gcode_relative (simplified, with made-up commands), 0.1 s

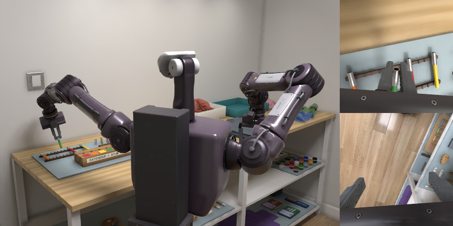R 489 -150 142, 0 0 -100, 0 100 0, 110. L 327 788 91, 32 5 -95, 73 -66 20, 11. Base. Camera -923 -394 621, 88 40 -24, 41 -91 0

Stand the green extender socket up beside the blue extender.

T1 G91 G1 X0.4 Y0.3 Z-0.2
T2 G91 G1 X4.7 Y-6.6 Z7.4 A1.4 B-4.6 C-3.6 S0.2
